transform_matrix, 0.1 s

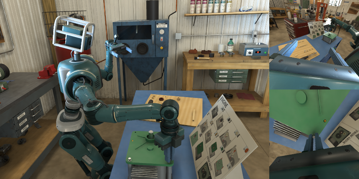R 379 -680 143, 1 -1 -100, 91 40 1, 9. L 346 173 391, 41 -88 -24, -91 -39 -12, 110. Base. Camera 142 -1270 682, 17 91 -37, 98 -20 -4
right matrix: -0.404 0.914 0.014 0.379 0.915 0.404 -0.007 -0.680 -0.012 0.010 -1.000 0.143; gripper: 0.009
left matrix: -0.008 -0.914 0.405 0.346 -0.267 -0.388 -0.882 0.173 0.964 -0.115 -0.241 0.391; gripper: 0.110
base: 0.000 0.000 0.000

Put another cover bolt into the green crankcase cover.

right matrix: -0.404 0.914 0.013 0.379 0.914 0.405 -0.007 -0.679 -0.011 0.009 -1.000 0.138; gripper: 0.000
